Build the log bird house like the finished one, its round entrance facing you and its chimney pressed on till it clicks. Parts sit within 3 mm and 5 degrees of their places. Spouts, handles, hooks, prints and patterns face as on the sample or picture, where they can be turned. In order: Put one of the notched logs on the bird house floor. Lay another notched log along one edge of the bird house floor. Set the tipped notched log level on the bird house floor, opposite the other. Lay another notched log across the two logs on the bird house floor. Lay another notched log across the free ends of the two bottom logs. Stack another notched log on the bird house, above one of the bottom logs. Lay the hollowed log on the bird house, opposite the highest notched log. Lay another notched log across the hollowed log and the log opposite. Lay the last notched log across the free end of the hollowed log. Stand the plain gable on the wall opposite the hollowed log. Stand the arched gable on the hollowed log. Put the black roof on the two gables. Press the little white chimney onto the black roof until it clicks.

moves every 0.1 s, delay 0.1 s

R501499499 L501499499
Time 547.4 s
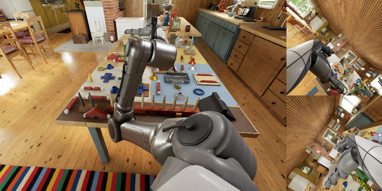C538 R496528397428492569570495571104t509490633i525612635m507613635r489613631e478612334 L384567288566498575574521436104t509510633i525388635m507387635r489387631e399632178 E448538

R501497499 L501497499
R501492499e500494498 L501491499e500492502
R501485499e500487497 L501484500e501485502
R502478499e499480498 L501478499e500479501
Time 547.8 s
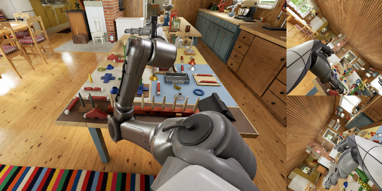C538 R496528396428492569570495571104t509490633i525612635m507613635r489613631e478613334 L384566288566498575574521436104t509510633i525388635m507387635r489387631e399633178 E448538

R501474499e498476502 L501474499e497476501
R501474500e499476502 L501474499e497477502
R501476500e499478500 L501476500e498478502
R501478499e500481498 L501478500e500479501
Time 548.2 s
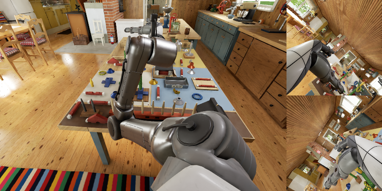C538 R496526397428493569570495571104t509490633i525612635m507613635r489613631e478612335 L384565288566498575574521436104t509510633i525388635m507387635r489387631e398633178 E448538

R501478499e500481498 L501479499e500479501
R501478499e499481498 L501479499e500480501
R501479499e499481498 L501479499e500480501
R501479499e499482498 L501479499e500480501
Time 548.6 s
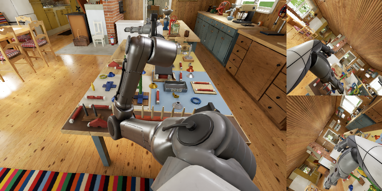C538 R496526397428492569570495571104t509490633i525612635m507613635r489613631e478611335 L384565288566498575574521436104t509510633i525388635m507387635r489387631e398632178 E448538

R502480499e500483497 L501480499e501480501
R502484499e501487493 L501484499e504482501
R501492499e501494493 L501491499e505490501
hold
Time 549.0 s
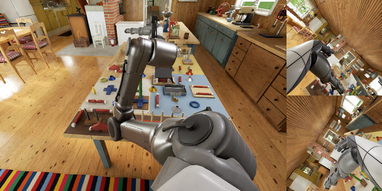C538 R496528397428492569570495571104t509490633i525612635m507613635r489613631e478612335 L384567288566498575574521436104t509510633i525388635m507387635r489387631e399633178 E448538

hold
hold
hold
hold
